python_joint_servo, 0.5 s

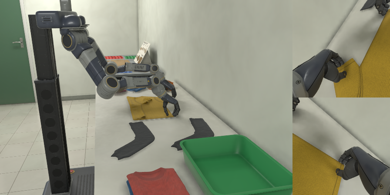R joints 38 44 -80 69 21 -51 41, 600 -179 816, 0 0 -100, 100 -1 0, 23, tips 15 28 124, 21 66 125, 4 66 125, -13 66 122, -28 69 109. L joints -5 43 0 41 20 -51 -34, 662 96 816, 0 0 -100, -86 51 -1, 23, tips 15 -28 124, 21 -66 125, 4 -66 125, -13 -66 122, -28 -68 109. Torso joints 649. Base. Camera 212 -1543 1377, 16 94 -31, 98 -18 -1
right.servo_j([0.666, 0.774, -1.392, 1.204, 0.360, -0.892, 0.707])
right.gripper.move(0.023)
right.move_thumb(0.015, 0.028, 0.124)
right.move_index(0.021, 0.066, 0.125)
right.move_middle(0.004, 0.066, 0.125)
right.move_ring(-0.013, 0.066, 0.122)
right.move_little(-0.028, 0.069, 0.109)
left.servo_j([-0.085, 0.750, -0.002, 0.714, 0.349, -0.891, -0.592])
left.gripper.move(0.023)
left.move_thumb(0.015, -0.028, 0.124)
left.move_index(0.021, -0.066, 0.125)
left.move_middle(0.004, -0.066, 0.125)
left.move_ring(-0.013, -0.066, 0.122)
left.move_little(-0.028, -0.068, 0.109)
torso.move(0.649)
base.move(0.000, 0.000, 0.000)

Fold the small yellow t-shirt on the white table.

right.servo_j([0.658, 0.773, -1.389, 1.187, 0.362, -0.882, 0.705])
right.gripper.move(0.024)
right.move_thumb(0.015, 0.027, 0.125)
right.move_index(0.021, 0.067, 0.125)
right.move_middle(0.004, 0.067, 0.125)
right.move_ring(-0.013, 0.067, 0.122)
right.move_little(-0.028, 0.068, 0.109)
left.servo_j([-0.085, 0.757, -0.001, 0.684, 0.354, -0.873, -0.601])
left.gripper.move(0.020)
left.move_thumb(0.015, -0.032, 0.124)
left.move_index(0.021, -0.064, 0.125)
left.move_middle(0.004, -0.065, 0.125)
left.move_ring(-0.013, -0.061, 0.122)
left.move_little(-0.028, -0.064, 0.109)
